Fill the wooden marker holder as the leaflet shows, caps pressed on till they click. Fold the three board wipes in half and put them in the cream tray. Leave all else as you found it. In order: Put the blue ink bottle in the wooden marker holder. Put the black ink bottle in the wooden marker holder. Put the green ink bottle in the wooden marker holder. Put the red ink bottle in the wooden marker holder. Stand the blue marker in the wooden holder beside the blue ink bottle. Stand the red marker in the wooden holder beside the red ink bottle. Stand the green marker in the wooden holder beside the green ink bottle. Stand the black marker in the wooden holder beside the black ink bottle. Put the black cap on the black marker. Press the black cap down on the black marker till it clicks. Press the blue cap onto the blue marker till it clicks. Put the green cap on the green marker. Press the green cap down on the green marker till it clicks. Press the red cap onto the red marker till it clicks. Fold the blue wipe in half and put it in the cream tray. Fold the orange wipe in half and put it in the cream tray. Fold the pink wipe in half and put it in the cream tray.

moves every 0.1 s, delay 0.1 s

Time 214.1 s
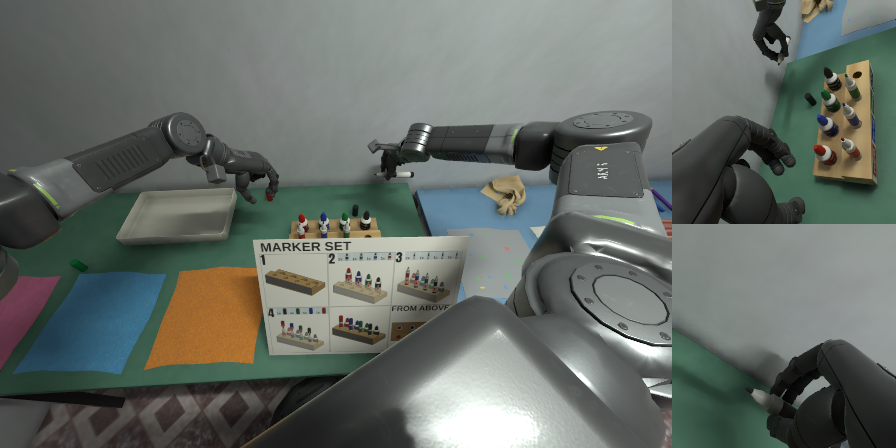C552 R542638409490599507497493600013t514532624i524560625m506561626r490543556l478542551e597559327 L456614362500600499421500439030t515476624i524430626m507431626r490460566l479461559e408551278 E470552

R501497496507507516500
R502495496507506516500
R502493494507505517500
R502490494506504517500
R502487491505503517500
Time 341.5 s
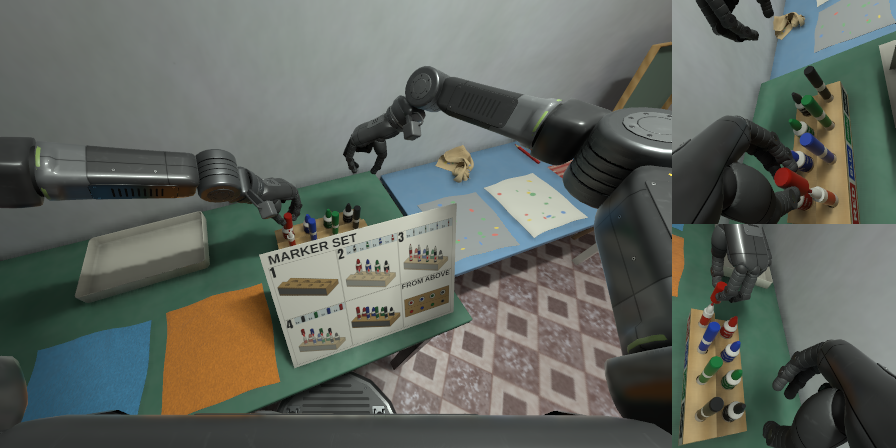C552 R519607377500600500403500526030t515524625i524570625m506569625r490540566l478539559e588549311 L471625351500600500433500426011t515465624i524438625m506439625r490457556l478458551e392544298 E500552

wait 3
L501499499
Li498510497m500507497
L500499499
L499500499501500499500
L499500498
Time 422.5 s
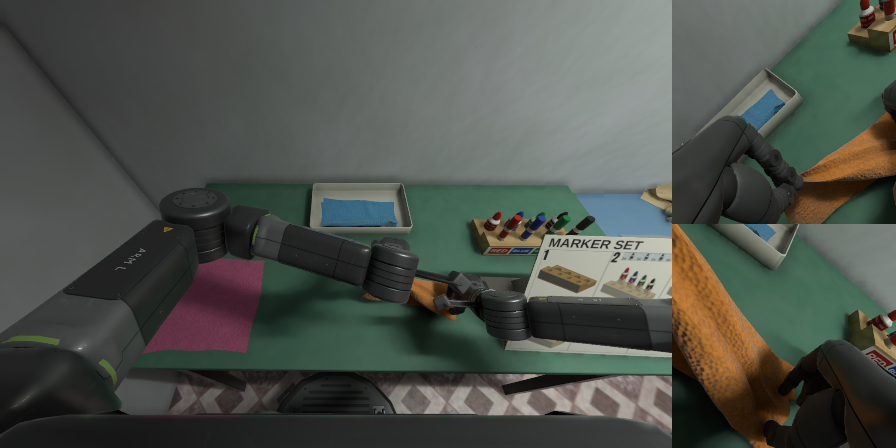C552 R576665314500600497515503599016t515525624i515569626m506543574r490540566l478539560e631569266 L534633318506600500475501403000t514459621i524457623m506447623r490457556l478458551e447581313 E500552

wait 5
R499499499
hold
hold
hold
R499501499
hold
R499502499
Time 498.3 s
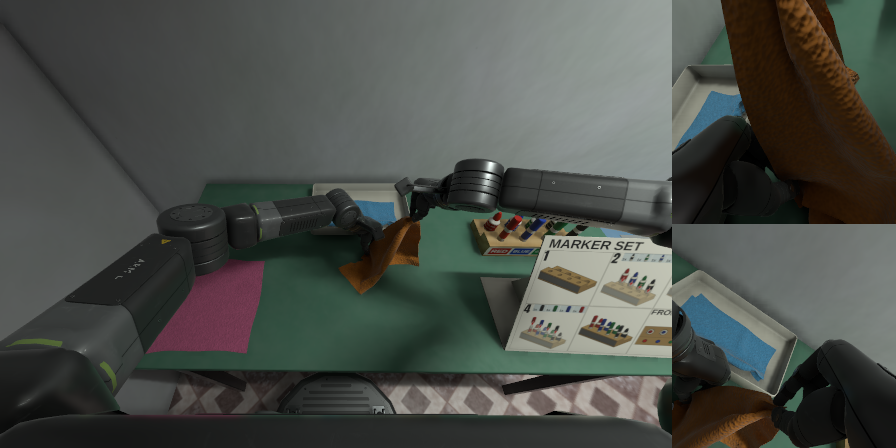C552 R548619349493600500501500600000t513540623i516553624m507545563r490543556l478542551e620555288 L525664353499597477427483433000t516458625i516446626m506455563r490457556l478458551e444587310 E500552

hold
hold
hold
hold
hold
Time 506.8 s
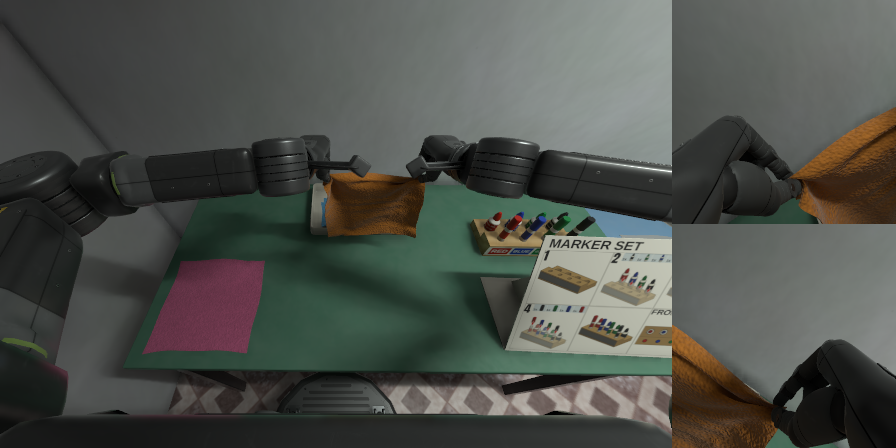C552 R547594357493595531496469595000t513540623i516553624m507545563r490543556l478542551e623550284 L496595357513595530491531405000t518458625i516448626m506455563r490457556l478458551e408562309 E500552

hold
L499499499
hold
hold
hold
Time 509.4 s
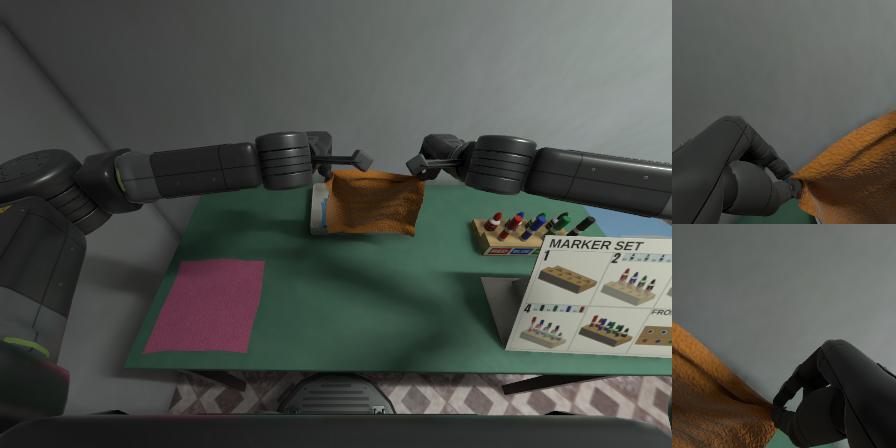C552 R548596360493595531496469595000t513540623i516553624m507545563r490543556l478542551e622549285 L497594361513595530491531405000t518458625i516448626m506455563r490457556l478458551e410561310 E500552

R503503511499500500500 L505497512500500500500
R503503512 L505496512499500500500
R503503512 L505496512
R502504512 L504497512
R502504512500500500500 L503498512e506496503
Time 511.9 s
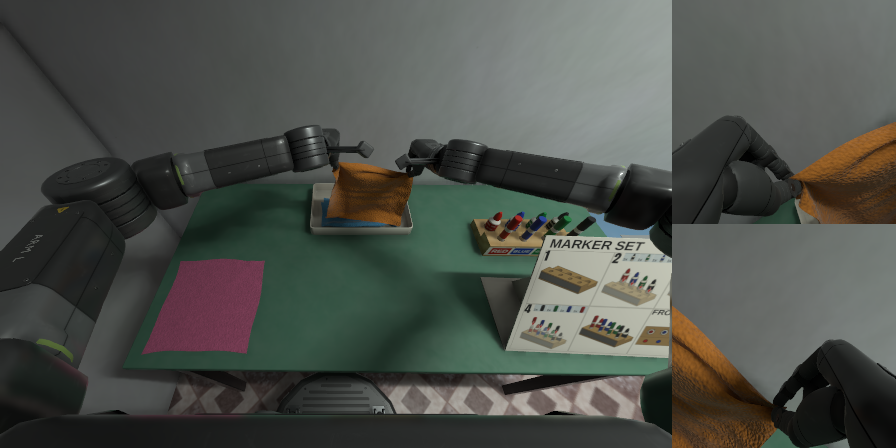C552 R551616385493595529496470595000t513540623i516553624m507545563r490543556l478542551e612559295 L501609386512595529491530405000t518458625i516448626m506455563r490457556l478458551e421567313 E500552

R499508511502500500500 L498509510502500500500
R499509510503500499500 L499509510502500500500
R499509509503500499500 L499509510502500500500
R500509508503500500500 L499508509503500500500
R500509509 L499509508503500500500
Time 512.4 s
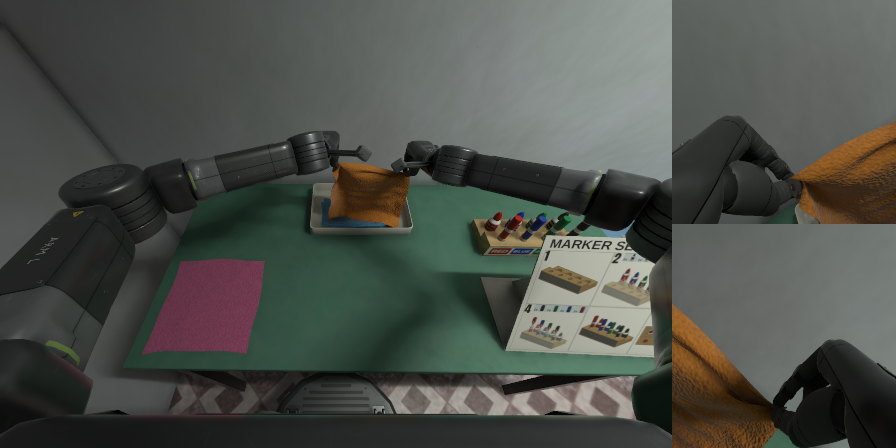C552 R551621391493594533495467594000t513540623i516553624m507545563r490543556l478542551e609563297 L501614391512594532490533406000t518458625i516448626m506455563r490457556l478458551e423570313 E500552

R499509509502500500500e492507505 L499510508503500499500
R499509509503500500500e492506505 L499509509503500499500
R500510509503500500500 L499509509
R499510509503500500500 L499509509502500500500
R499508509 L499509509503500500500
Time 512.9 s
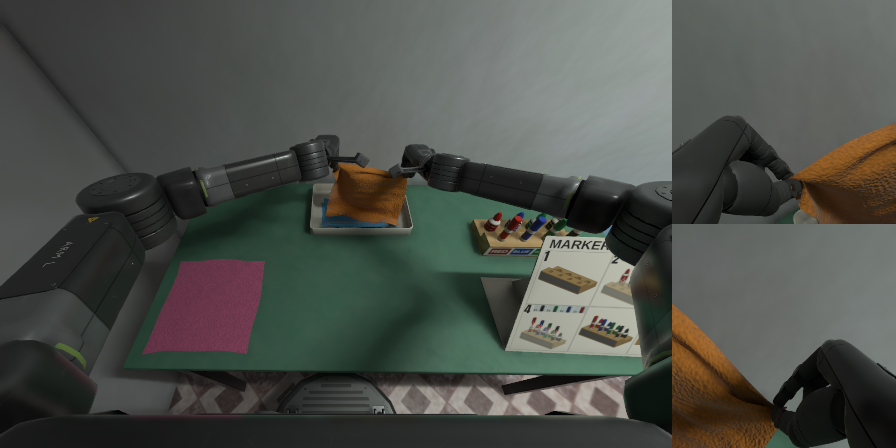C552 R551626396493593537495463593000t513540623i516553624m507545563r490543556l478542551e606566299 L501620396512593535491537407000t518458625i516448626m506455563r490457556l478458551e426574313 E500552

R499509509503501500500 L499509509503500500500
R499508509 L499510509503500500500
R499510508503500500500 L499510508503500500500
R500509509 L499509508
R500510509503500499500 L499509509503499500500
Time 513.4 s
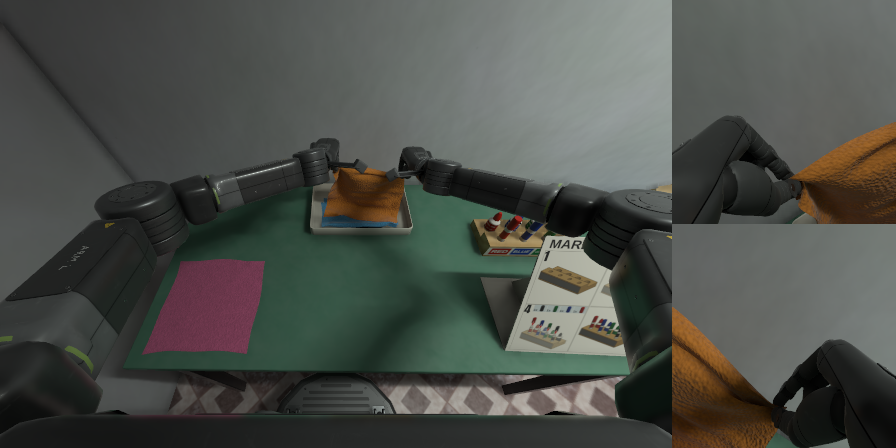C552 R551632401493591540496460591000t513540623i516553624m507545563r490543556l478542551e602571301 L501625401512591539490541409000t518458625i516448626m506455563r490457556l478458551e430578312 E500552

R500509509503500499500 L499509510
R499509509503500500500 L499510509503500500500
R499509509503500500500 L499508509
R500509509 L499509509503500500500e510504500
R499509509502500500500 L498509509503500499500e510504500
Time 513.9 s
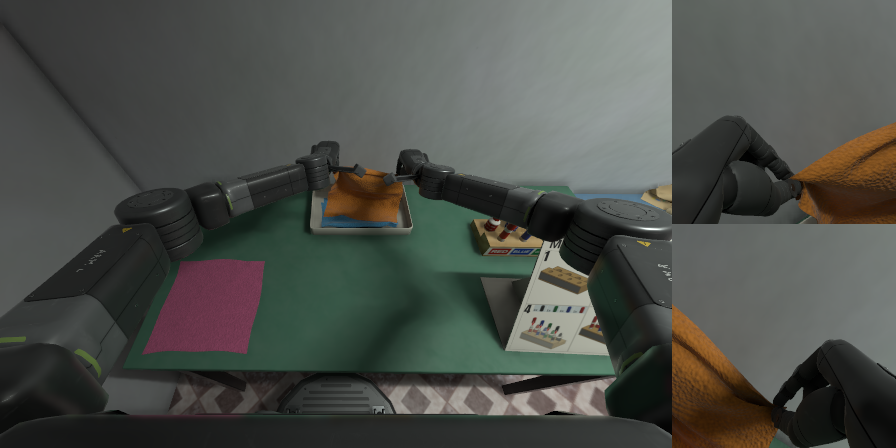C552 R551637406493590544495456590000t513540623i516553624m507545563r490543556l478542551e597577302 L501630407512590543491544411000t518458625i516448626m506455563r490457556l478458551e435580312 E500552

R500509509503500500500 L499509509503500500500
R499509509503500500500 L499509508502500500500
R499509508503500500500 L499509508502500500500
R499507507 L499508507503500500500
R500506505502500500500 L498506506
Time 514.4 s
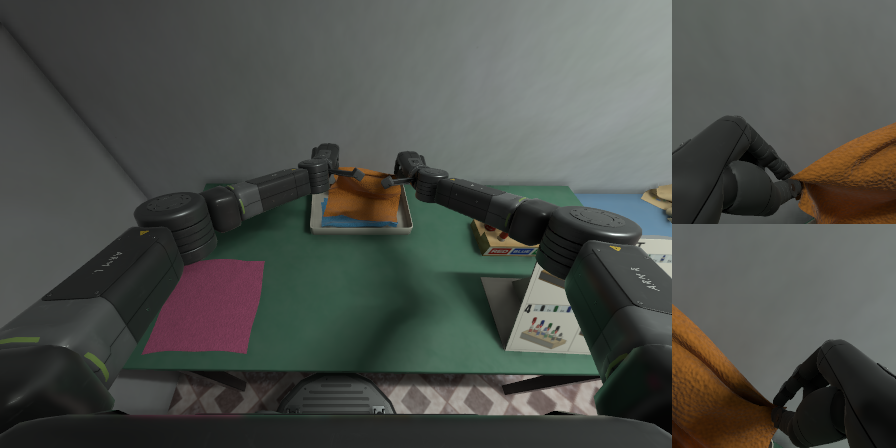C552 R551641411493588547495453588000t513540623i516553624m507545563r490543556l478542551e592582303 L501635411512588546491547412000t518459625i516448626m506455563r490457556l478458551e440583312 E500552

R500504504 L499504503
R499503502 L498502502
R499501501 L499501501
L499500500501500499500
hold
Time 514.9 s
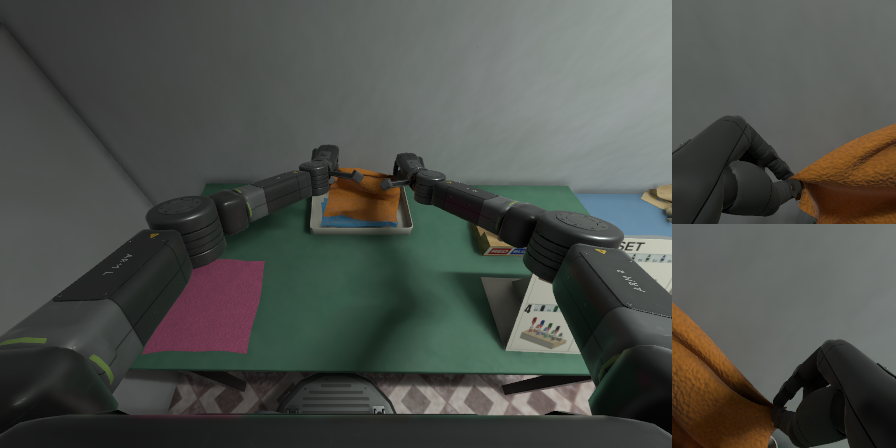C552 R551643413493587548495452587000t513540623i517553624m507545563r490543556l478542551e590584303 L501637413512587547491548413000t518459625i516448626m506455563r490457556l478458551e443584311 E500552

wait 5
L499498499
hold
hold
L499498498
R500499498 L499498497
R500499496499500500500 L498499496499500500500
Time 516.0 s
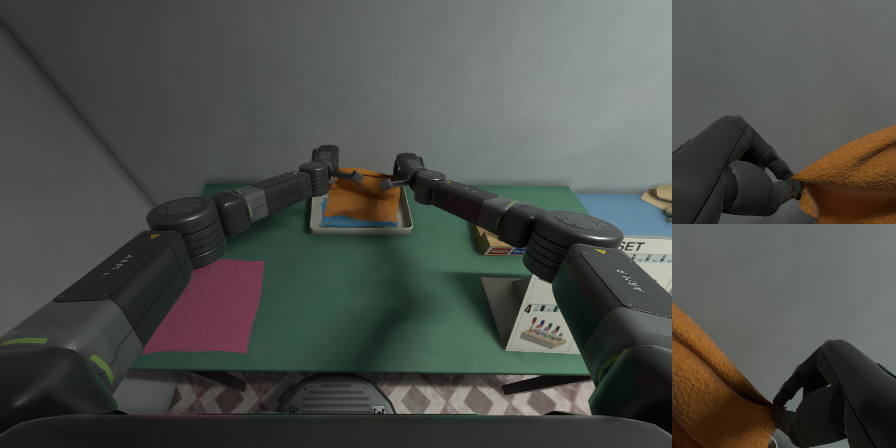C552 R551643413493587548495452587000t513540623i517553624m507545563r490543556l478542551e590584303 L501636413513587548491549413000t518459625i516448626m506455563r490457556l478458551e442584311 E500552

R499499493498500500500 L498500495498500500500
R499499492497500500500 L499501493497500500500
R499500490497500500500e504491503 L499501491496500500500
R500500489496500499500e505490502 L498502490496500500500
R499500488495500499500e505490501 L498502490495500500500
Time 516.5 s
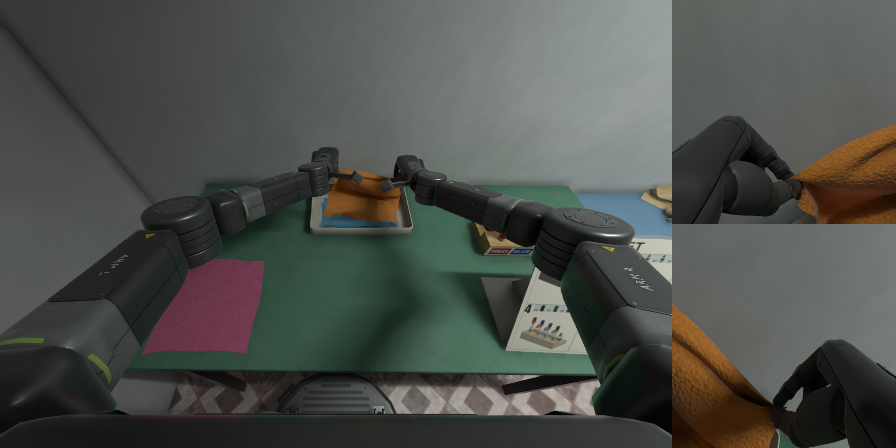C552 R551644409493590544495456589000t513540623i517553624m507545563r490543556l478542551e592581303 L501638410513589543491544411000t518458625i516448626m506455563r490457556l478458551e440584311 E500552

R499500488495500500500e505492501 L499503490495500500500
R499501487495500500500 L499502490495500500500
R499501487495500500500 L498502490495500500500
R499501487495500500500 L498501490495500500500
R499501488495500500500 L498502490495500500500
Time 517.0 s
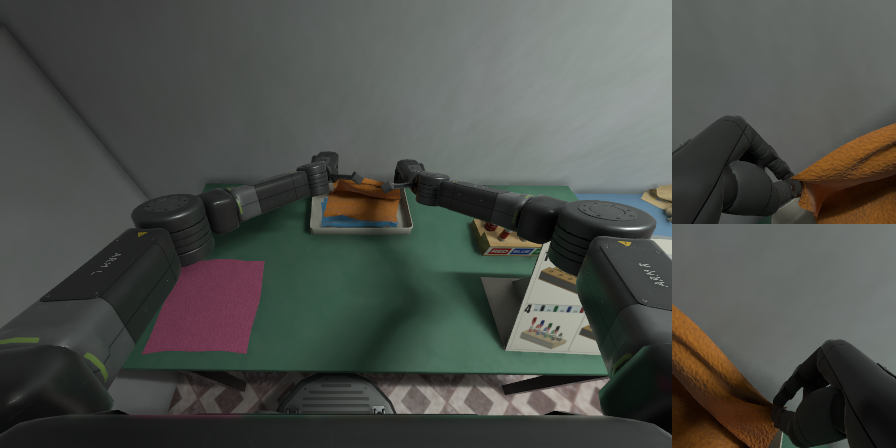C552 R551645403493593536495463593000t513540623i516553624m507545563r490543556l478542551e596577303 L500640405512593535491537407000t518458625i516448626m506455563r490457556l478458551e437583311 E500552

R499501489495500500500 L499503490495500500500
R499502489495500500500 L499505491495500500500
R499503489494500500500 L499506491495500500500
R499503489494500500500 L499507491495500500500
R499503490494500500500 L498507491494500500500
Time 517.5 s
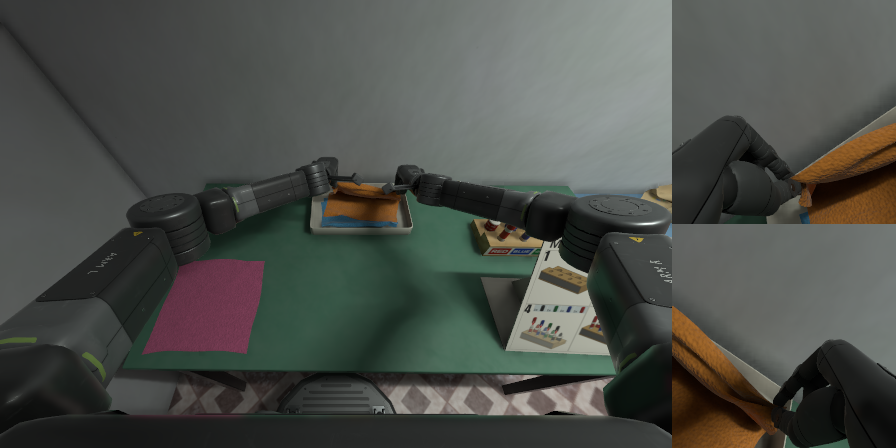C552 R550647398493596528496472596000t513540623i516553624m507545563r490543556l478542551e597574303 L500643401512595528491529405000t518458625i516448626m506455563r490457556l478458551e436583311 E500552

R499505490494500500500 L498507491494500500500
R499504490495500499500 L498507491494500500500e501496502
R498504490495500499500 L499507491494500500500
R499504490494500500500 L499507492495500500500
R499505490494500500500 L499507491494500500500
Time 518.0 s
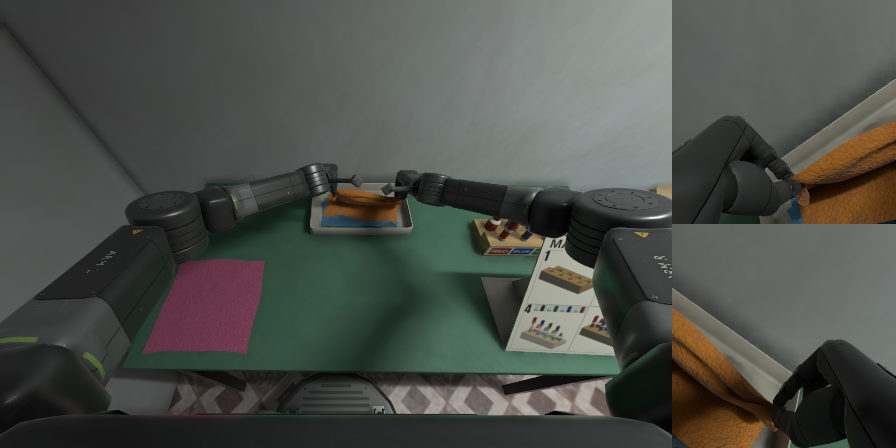C552 R550650393493598519496481598000t513540623i516553624m507545563r490543556l478542551e598572303 L500647397512598518491519402000t518458625i516448626m506455563r490457556l478458551e436582312 E500552

R498504490494500500500 L498508491494500500500
R498504491494500500500e496493504 L498507492494500500500
R499504492494500500500e496493504 L499508492494500500500
R499505492494500500500e496495503 L499509493494500499500
R498506492494500500500e495497503 L499510494494500500500
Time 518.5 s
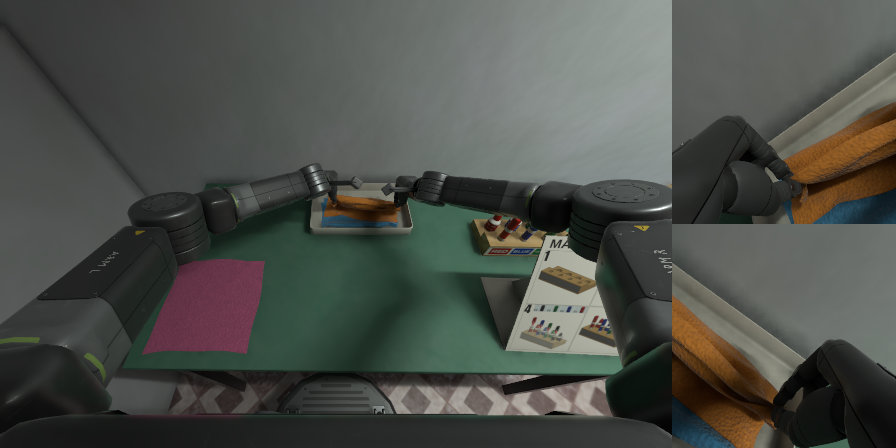C552 R550653389493599509496491600000t513540623i516553624m507545563r490543556l478542551e597569305 L500652393512599508491509401000t518458625i516448626m506455563r490457556l478458551e437582312 E500552

R499505494494500500500e494497504 L499509496494500500500
R499505494494500500500e493497505 L500509496494500500500
R499506494494500500500 L499510496495500500500
R499506494494500499500 L500510495495500500500
R499506494495500499500 L499510495495500500500
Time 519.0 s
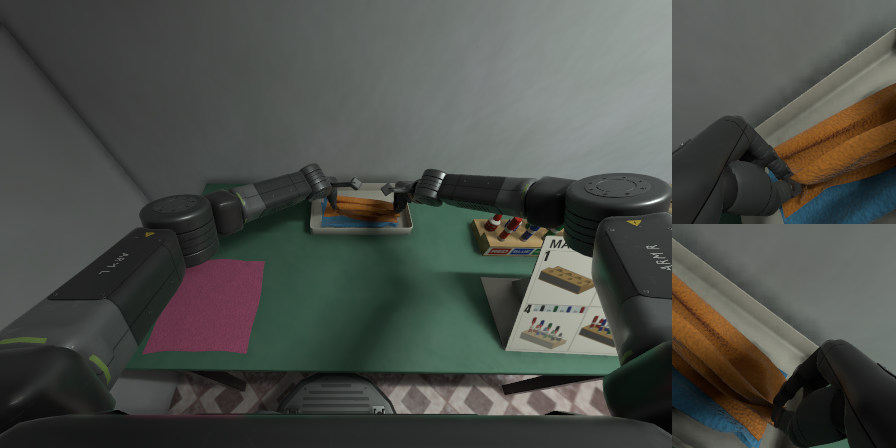C552 R550657386493600498496501600000t513540623i516553624m507545563r490543556l478542551e594568306 L500657391512599498491500400000t518458625i516448626m506455563r490457556l478458551e441584311 E500552

R499504495495500500500 L499509496495500499500
R499504495496500500500 L499507497496500500500
R499503496497500500500 L500505497496500500500
R499502496498500500500 L499502497
L498501498
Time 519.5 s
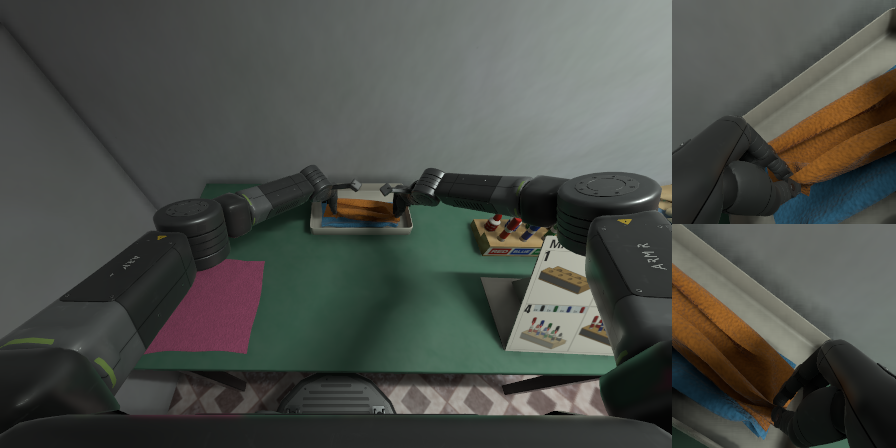C552 R550659384493599492496508600000t513540623i516553624m507545563r490543556l478542551e593569307 L500661390512599491491493401000t518458625i516448626m506455563r490457556l478458551e445585311 E500552

R499499498
hold
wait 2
R500498500 L500497499
R500497501501500500500 L500495500
R499494503502500500500 L499491502502500500500
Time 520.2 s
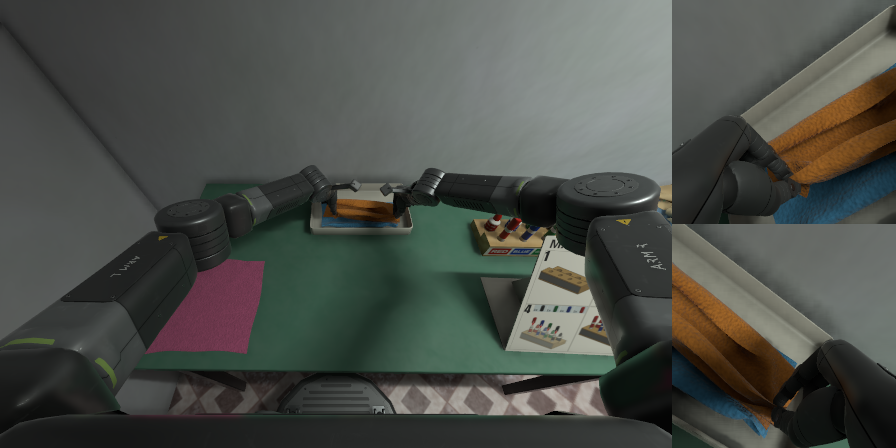C552 R550659384493599492496508600000t513540623i516553624m507545563r490543556l478542551e593569307 L500661390512599491491493401000t518458625i516448626m506455563r490457556l478458551e445585311 E500552

R499492504504500500500 L499488503504500500500
R499489507505500500500 L499484504505500500500
R500488509506500500500 L499481506506500500500
R500486511507500499500 L499478507507500500500
R500485511508500500500 L499476507508500500500e491489504
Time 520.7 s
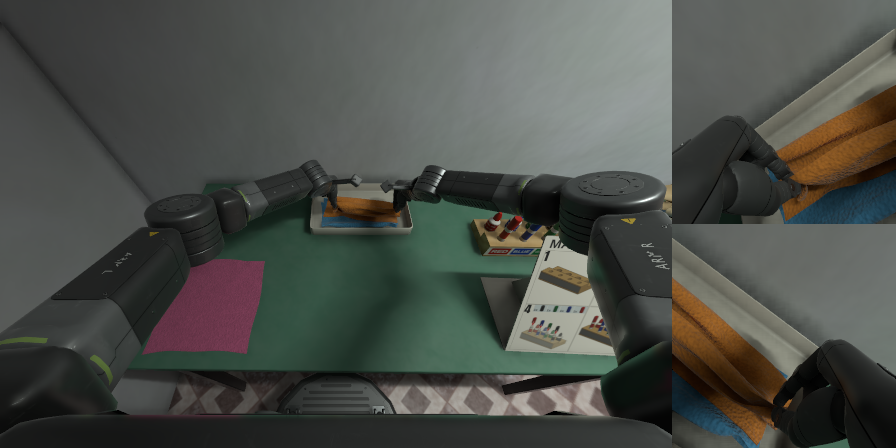C552 R550655389493600500496499600000t513540623i516553624m507545563r490543556l478542551e594568307 L500654393512599500491501400000t518458625i516448626m506455563r490457556l478458551e441582312 E500552

R500483511508500500500 L499474507508500499500
R501482510508500500500 L500474506507500499500
R500481509507500500500e502494500 L500474505506500500500
R500479508507500500500 L500474504506500500500
R500479507506500500500 L500474503507500500500
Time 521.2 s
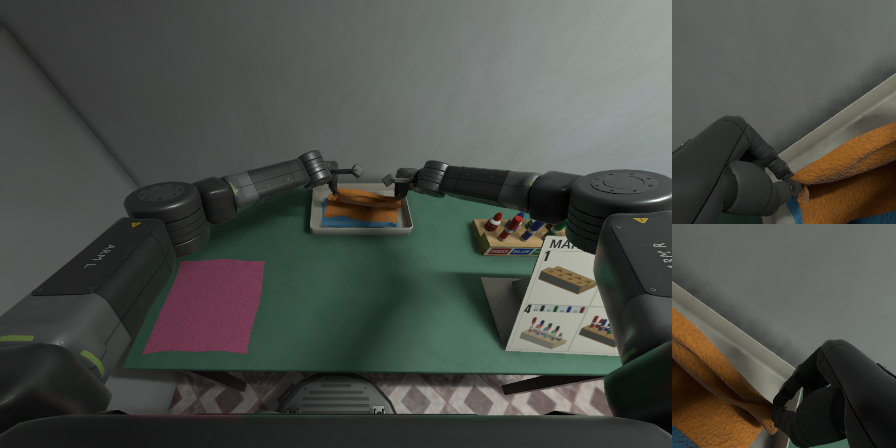C552 R550646395493599513496487599000t513540623i516553624m507545563r490543556l478542551e596566306 L500642397512599512491513401000t518458625i516448626m506455563r490457556l478458551e436577313 E500552

R501480505506500499500 L499474503507500500500
R500479503505500500500 L499473501506500500500
R500477500505500500500 L500474498504500500500
R500476496504500500500 L499474495503500500500
R500476492 L499474492502500500500e490488502
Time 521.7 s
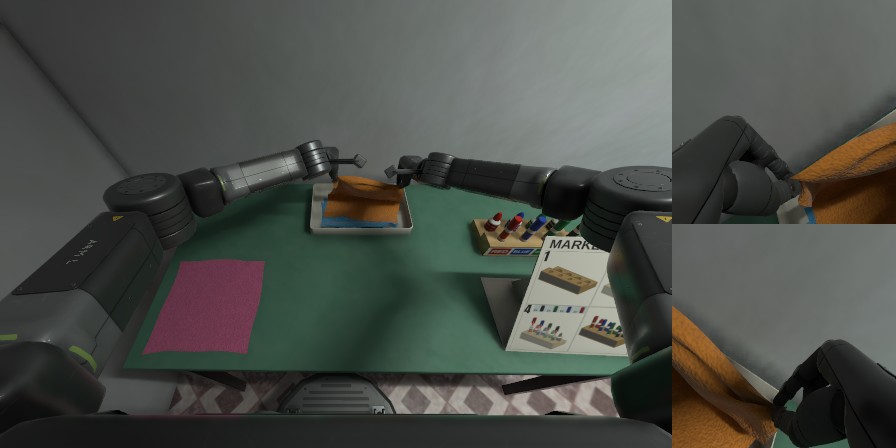C552 R551636396493597521496478598000t513540623i516553624m507545563r490543556l478542551e600564304 L501629398512597520491522403000t518458625i516448626m506455563r490457556l478458551e432574314 E500552

R500476489501500500500e510486496 L499475489e490487502
R499475488501500500500 L499475488501500500500e489487501
R500475488 L499475488e490489500
R499476488501500500500 L499476489501500500500e491489500
R500476488 L500476488
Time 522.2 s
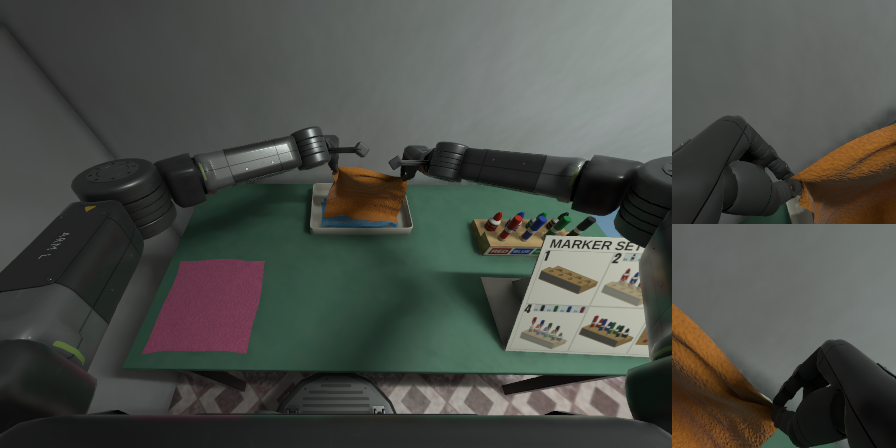C552 R551624391493597523496476597000t513540623i516553624m507545563r490543556l478542551e606557301 L501617393512597522491524403000t518458625i516448626m506455563r490457556l478458551e426567314 E500552

R499476488 L499476487
R500476488 L499476486
R499477487499500500500 L499477485
R499479485498500499500 L499479484499500500500
R499481484 L499481483498500500500
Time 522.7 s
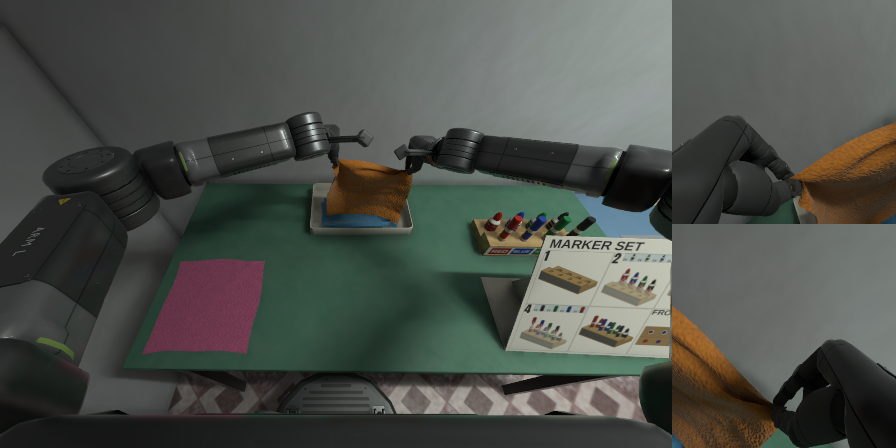C552 R551614386493597523496477597000t513540623i516553624m507545563r490543556l478542551e610551297 L501607387512597522491524403000t518458625i516448626m506455563r490457556l478458551e422563314 E500552

R500486482497500500500 L499486480497501500500
R499491480496500500500e507490493 L499489478497501500500e493491499
R499495477496500500500e507491493 L499494476496500500500
R499498475496500500500 L499498475496500500500
R499501475496500500500 L499502475496500500500
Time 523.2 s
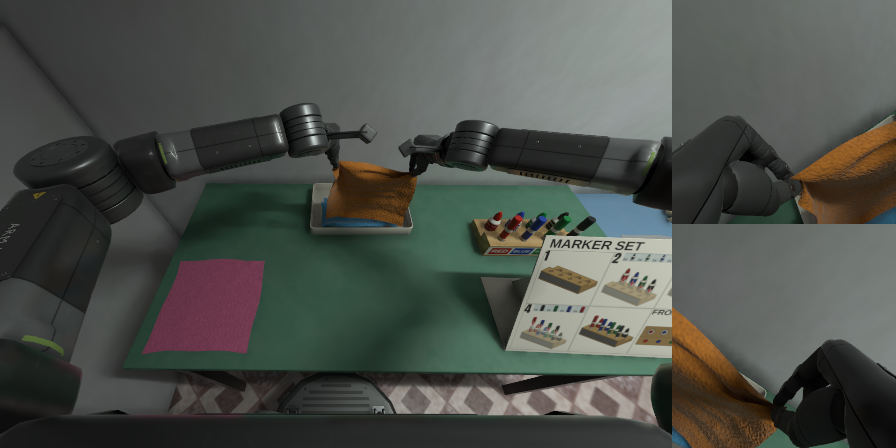C552 R551610376493598517496482598000t513540623i516553624m507545563r490543556l478542551e615548293 L501603376512598517491518402000t518458625i516448626m506455563r490457556l478458551e418559313 E500552

R499504476496500500500 L498504475496500500500
R499507477496500500500 L499507476496500500500
R500510478497500500500 L499510478496500500500
R499513478497500500500 L499514479496500500500
R499515479496499500500 L499515480496500500500
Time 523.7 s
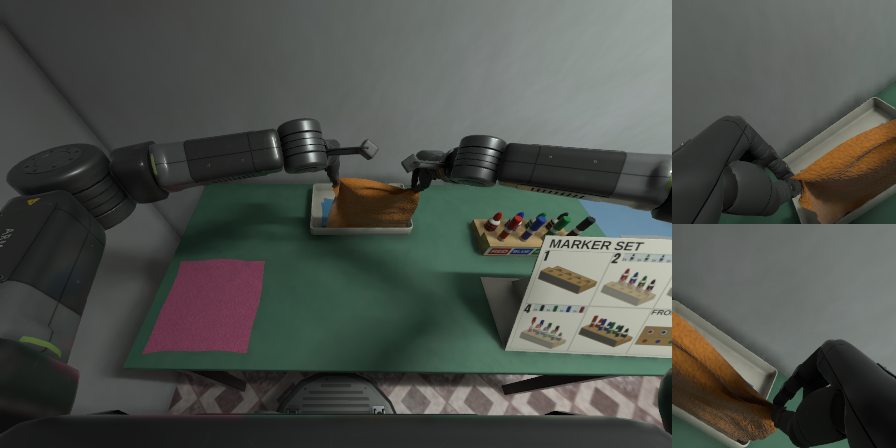C552 R551614365493599512496488599000t513540623i516553624m507545563r490543556l478542551e618549290 L501607365512599511491512401000t518458625i516448626m506455563r490457556l478458551e416562312 E500552

R499516480496500500500 L499516480497500500500
R499517481496500499500e502503498 L499516480497500500500e497506498
R499517482497500499500 L499517481497500500500
R499517483497500500500 L499517481496500500500
R500517482497500500500 L499518481496500500500
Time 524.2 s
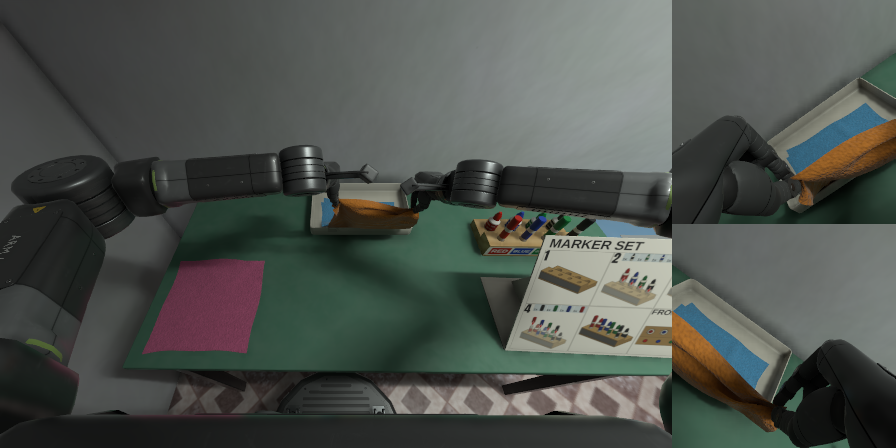C552 R550623356493600506496494600000t513540623i516553624m507545563r490543556l478542551e619552288 L500616356512599505491506401000t518458625i516448626m506455563r490457556l478458551e414566311 E500552

R500517482497500500500 L499518481496500500500
R499517482497500500500 L499518482497500500500
R498518482496500500500 L499518482497500500500
R499517483497500500500 L499517482497500500500
R499517483497500500500 L499517482497500500500
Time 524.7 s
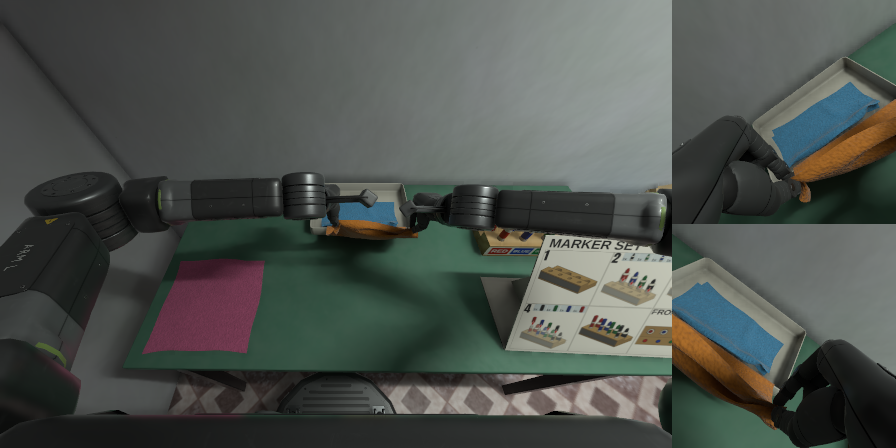C552 R550632347493600500496499600000t513540623i516553624m507545563r490543556l478542551e621556287 L500625347512599500491501400000t518458625i516448626m506455563r490457556l478458551e414571310 E500552

R499517482497500500500e501505499 L499517481497500500500e498508497
R499517482496500500500 L499518481497500500500e498508497
R499517482 L499518481496500499500e499508497
R499517482497500500500 L499518482496500500500
R500518482497500500500 L499518481497500500500
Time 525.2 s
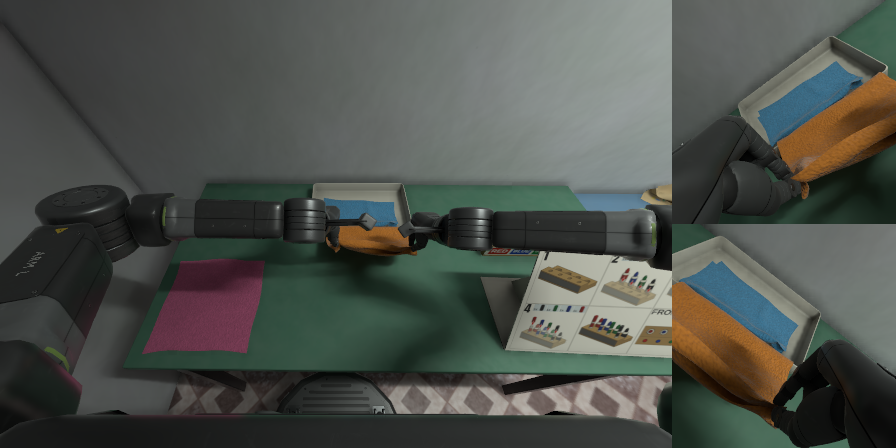C552 R550641339493600495496504600000t513540623i516553624m507545563r490543556l478542551e621559286 L500634338512599494491495401000t518458625i516448626m506455563r490457556l478458551e413576308 E500552

R500517483496500500500 L499517482497500500500
R499517482496500500500 L499518481497500500500
R499516483497500500500 L499518482497500500500
R499515484497500499500 L499518481496500500500
R500513484497500499500 L499517482496500500500
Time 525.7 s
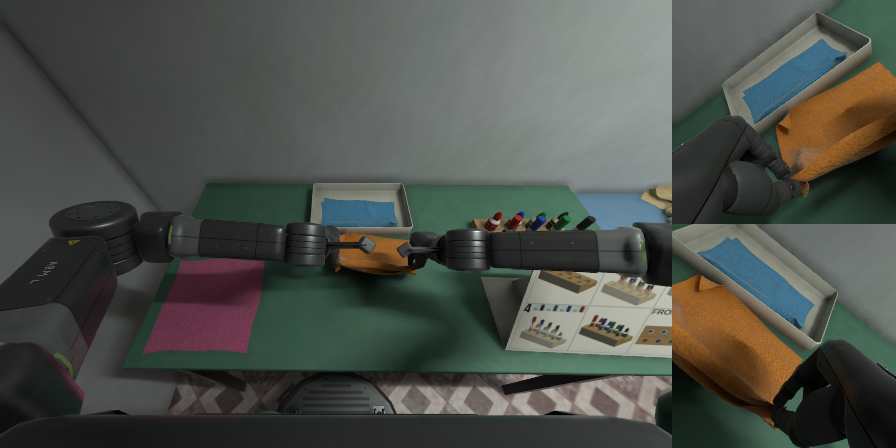C552 R550649331493599489496510599000t513540623i516553624m507545563r490543556l478542551e621564285 L500643330512599489491490401000t518458625i516448626m506455563r490457556l478458551e413582306 E500552

R499512485496500500500 L499517481496500500500
R499512485496500500500 L499518482497500499500e501508496
R499512486496500500500 L499518481496500499500e500509495
R499511486496499500500 L499518482496500500500e501510495
R499511486496500500500 L499518481496500500500e501512494
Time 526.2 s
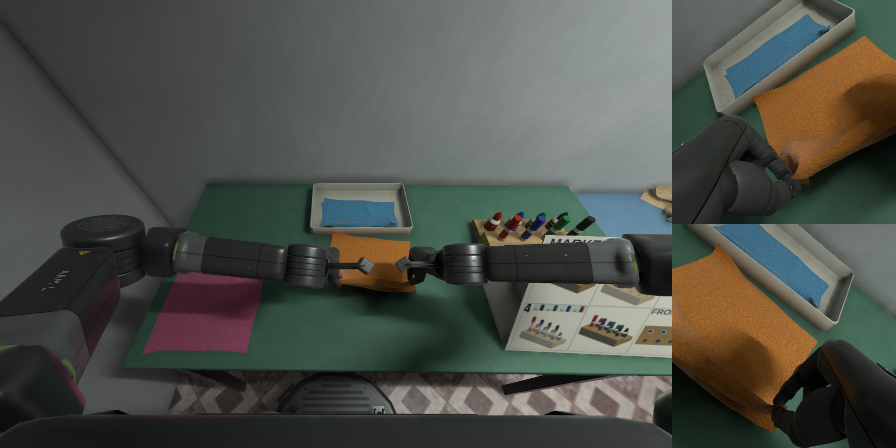C552 R550656324493598483496517598000t513541623i516553624m507545563r490543556l478542551e621567284 L500652321512598482491483402000t518458625i516448626m506455563r490457556l478458551e414587303 E500552

R499511486497500500500 L499518482497500500500e501511495
R500510486497500500500 L499516483497500500500
R499509487497500500500e499502501 L499514484497500500500
R499508489497500500500 L500512486497500500500
R499506492498500500500 L500510489
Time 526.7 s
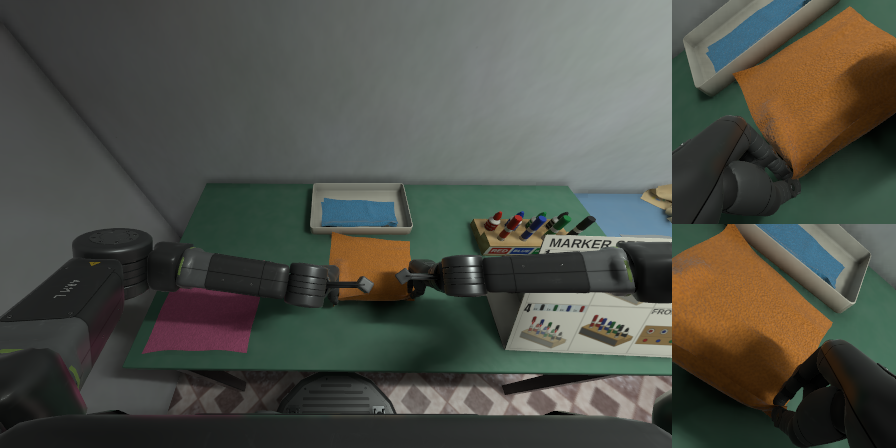C552 R550660318492597478496522597000t513541623i516553624m507545563r490543556l478542551e621568284 L500660314512597478491479403000t518458625i516448626m506455563r490457556l478458551e414591302 E500552

R500504494 L499506493498500500500
R500502496499500500500 L499504495
hold
hold
hold
